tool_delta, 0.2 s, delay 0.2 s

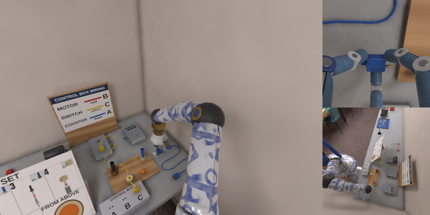R -11 714 596, 1 100 0, -100 1 -8, 27, tips 0 -22 147, 19 11 147, -18 11 146. Base. Head -33 35. Camera 1546, 0 57 82, 100 0 0

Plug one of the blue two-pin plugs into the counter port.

R497501500500500504485t500509497i490493496m509495496 B500500500
